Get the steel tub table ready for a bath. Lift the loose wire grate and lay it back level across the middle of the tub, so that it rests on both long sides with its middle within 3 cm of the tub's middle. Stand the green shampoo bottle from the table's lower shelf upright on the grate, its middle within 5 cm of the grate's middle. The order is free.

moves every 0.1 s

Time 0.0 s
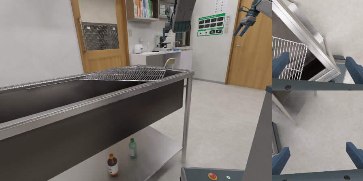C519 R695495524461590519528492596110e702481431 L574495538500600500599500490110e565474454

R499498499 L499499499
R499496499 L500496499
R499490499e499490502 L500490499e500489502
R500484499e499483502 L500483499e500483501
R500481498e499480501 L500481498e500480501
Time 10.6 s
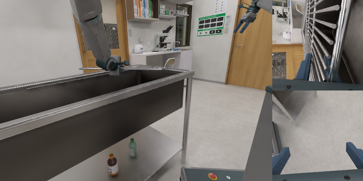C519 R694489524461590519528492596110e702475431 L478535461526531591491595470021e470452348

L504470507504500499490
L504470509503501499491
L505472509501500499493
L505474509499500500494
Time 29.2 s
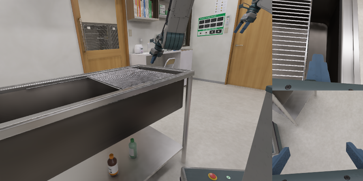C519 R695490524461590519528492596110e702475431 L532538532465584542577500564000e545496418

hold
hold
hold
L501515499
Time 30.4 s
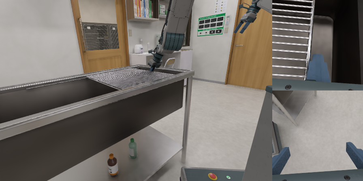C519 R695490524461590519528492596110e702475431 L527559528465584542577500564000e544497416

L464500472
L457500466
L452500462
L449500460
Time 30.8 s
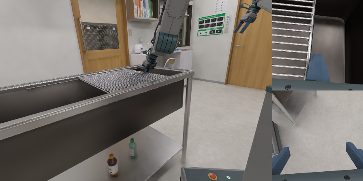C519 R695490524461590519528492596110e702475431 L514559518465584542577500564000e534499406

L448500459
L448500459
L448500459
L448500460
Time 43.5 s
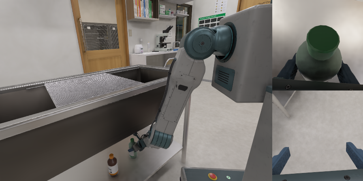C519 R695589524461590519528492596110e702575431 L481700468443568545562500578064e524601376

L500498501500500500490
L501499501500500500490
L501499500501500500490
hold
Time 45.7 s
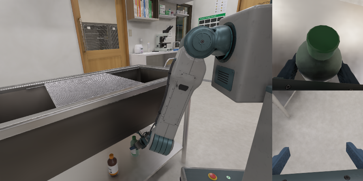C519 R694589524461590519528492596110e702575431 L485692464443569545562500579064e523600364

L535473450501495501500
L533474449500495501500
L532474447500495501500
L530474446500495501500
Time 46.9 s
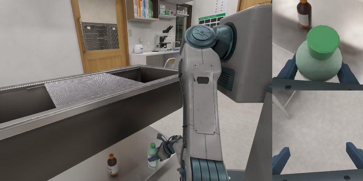C519 R695589524461590519528492596110e702575431 L517664409436569534546500589064e542583312

L509458453500493500500
L505468468
L502482483
hold
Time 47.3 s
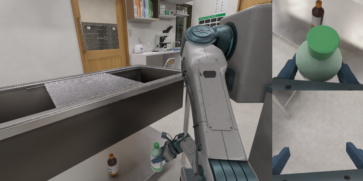C519 R695589524461590519528492596110e702575431 L519653397434569530541500591064e547574301

L500497499
hold
hold
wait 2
L500499499
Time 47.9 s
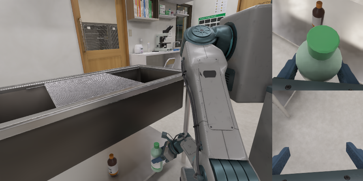C519 R695589524461590519528492596110e702575431 L519653397434569530541500591064e547574301

L500500499
hold
hold
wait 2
R500497499 L500496499
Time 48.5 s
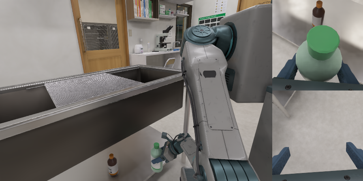C519 R695589524461590519528492596110e702575431 L519653397434569530541500591064e547574301

R500494499e500495500 L500493499e500495500
R500489500e500490500 L500489499e501490500
R500485500e500485500 L501485500e501486501
R500481499e500482500 L501481500e501482501
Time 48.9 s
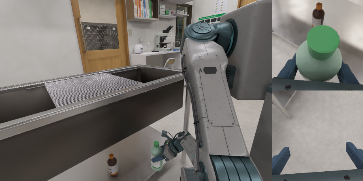C519 R695586524461590519528492596110e702572432 L519650397434569530541500591064e547571301

R500478499e500478500 L501477500e501479500
R500474499e500475500 L500473499e500475500
R500470499e500473501 L500469499e500472499
R500466499e500471502 L500466499e500471498
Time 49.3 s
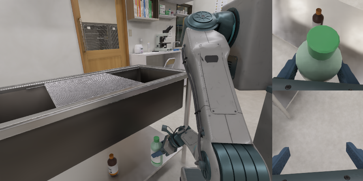C519 R695578524461590519528492596110e702565432 L519641397434569530541500591064e547564301

R500466499e500471502 L500466499e500471498
R500468499e500472501 L500468499e500472499
R500471499e500473501 L500470499e500473500
R500472499e500473501 L500472499e500474500
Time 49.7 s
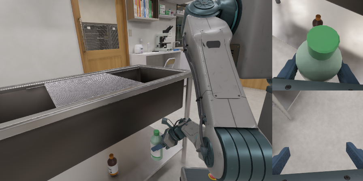C519 R695567524461590519528492596110e702555432 L519631397434569530541500591064e547554300

R500473499e500474500 L500473499e500474501
R500473499e500473500 L500473499e500474501
R500472499e500473500 L500471500e501473500
R500472499e500473500 L500472500e501474501
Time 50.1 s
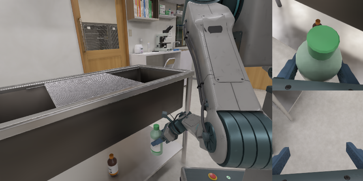C519 R695559524461590519528492596110e702546432 L519622397434569530541500591064e547545300

R500471499e500473501 L500471500e501473500
R500472499e500473500 L500472499e501474500
R500473500e500473500 L501472499e501473500
R500472499e500473500 L501471499e501473500
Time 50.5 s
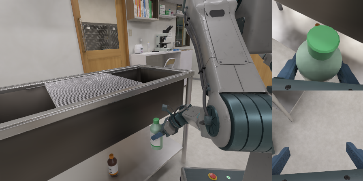C519 R695550524461590519528492596110e702537432 L519614397434569530541500591064e547536300

R500472499e500473500 L501471499e501473500
R500472499e500473500 L500471499e500473500
R500472499e500473500 L500472499e500473500
R500471499e500472501 L500471499e500473500
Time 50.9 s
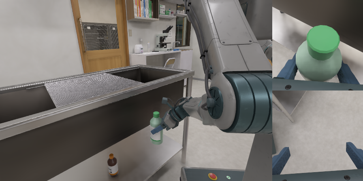C519 R695541524461590519528492596110e702528432 L519604397434569530541500591064e547527300

R500471499e500473501 L500471499e500473500
R500472499e500473501 L500471499e500474500
R500473499e500474500 L500472499e500474500
R500473499e500474500 L500473500e500474501
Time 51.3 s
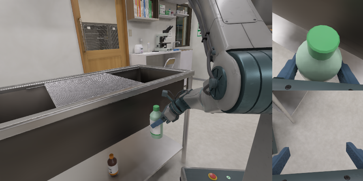C519 R695532524461590519528492596110e702519432 L519595397434569530541500591064e547518300

R500472499e500473500 L500472500e501474500
R500472499e500473500 L500472500e501474501
R500471499e500473501 L500471499e501473500
R500472499e500473500 L501472499e501474500
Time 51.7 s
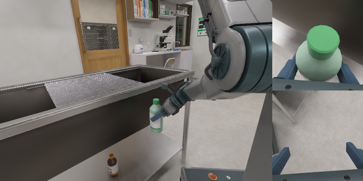C519 R695523524461590519528492596110e702510432 L519587397434569530541500591064e547510300

R500472499e500473500 L501472499e501473500
R500472499e499473500 L500472499e501473500
R500473499e499473500 L500472499e500473500
R499472499e499473500 L500471499e500473500
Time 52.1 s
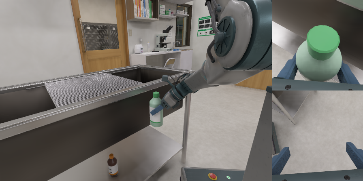C519 R695514524461590519528492596110e702501432 L519578397434569530541500591064e547501300

R499471499e500473500 L500470499e500473500
R500471499e500473501 L500470499e500473500
R500472499e500473500 L500472499e500474500
R500473499e500473500 L500472499e501474500
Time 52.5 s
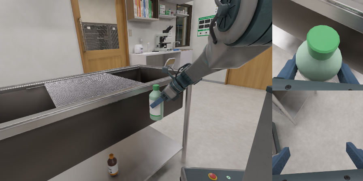C519 R695505524461590519528492596110e702493432 L519569397434569530541500591064e547492300

R500472499e500473500 L501472499e501474500
R500472499e500473500 L501472499e501474500
R500474499e500474500 L500473499e501474501
R500477499e499475499 L500476499e500475502
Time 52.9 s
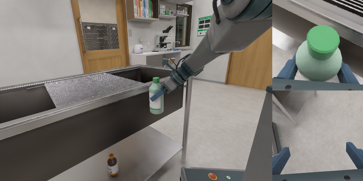C519 R695496524461590519528492596110e702484432 L519560397434569530541500591064e547483300

R500481498e499478498 L500480499e500478502
R500485499e499483499 L500485499e501483502
R500489499e500489500 L500489499e500490501
Re500494500
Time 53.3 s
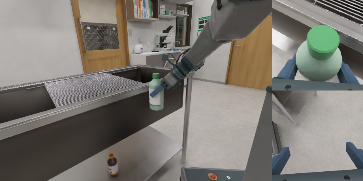C519 R695492524461590519528492596110e702477431 L519556397434569530541500591064e547477301

hold
hold
hold
L498478489500497500500
L494459479500495500500
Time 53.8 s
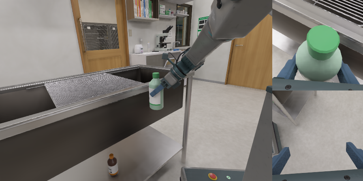C519 R695492524461590519528492596110e702477431 L519555396433569529540500592064e547475300

L488442476500493501500
L482437482500492501500
L475436494500492501500
L470439506500493500500
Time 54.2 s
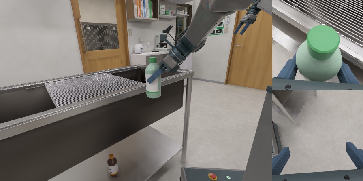C519 R695492524461590519528492596110e702477431 L514535390431569523532501595064e538466294

L465447520501494500500
L462456531501494500500
L458468541501495501500
L456477546501495501500
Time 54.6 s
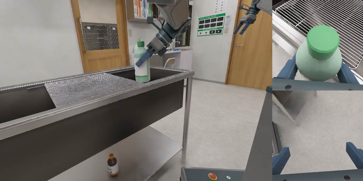C519 R695492524461590519528492596110e702477432 L502520398430569519526500597064e504462307

L453486549501496502500
L452492549500495503500
L451496548500495503500
L451498546500494503500
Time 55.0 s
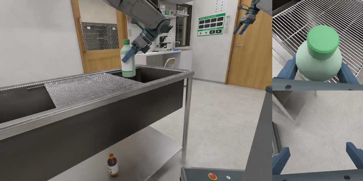C519 R694492524461590519528492596110e702477431 L485518414428568515521500598064e474453337

L450498543500493502500
L449499541500492501500
L447498540500491500500
L446498538500491499500
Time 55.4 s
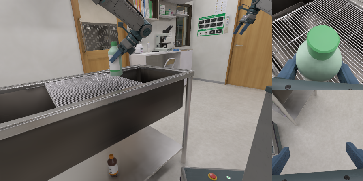C519 R694492524461590519528492596110e702477431 L470519427426567509513501599064e461441358

L444498535500492499500
L443497533501492500500
L441497529501493501500
L440499525501494501500
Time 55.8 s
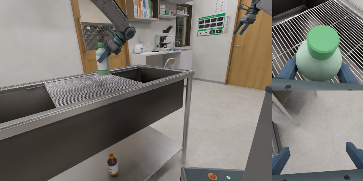C519 R694492524461590519528492596110e702477431 L450520439427568502503501600064e457432370

L440507518500495500500
L444516511501496499500
L459524505
L476527500
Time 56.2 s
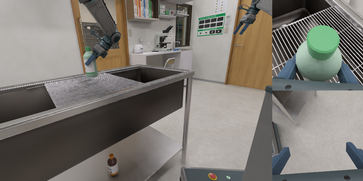C519 R694492524461590519528492596110e702477431 L428525445427568497496500600064e459438370

L491523498
L499518497
L502512498
L503508499
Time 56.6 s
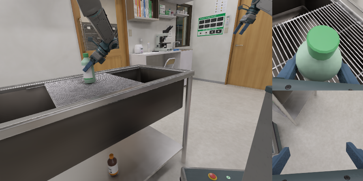C519 R694492524461590519528492596110e702477431 L425532445427568498497500600064e464449367

L502505499
L502502499
L501500498
hold
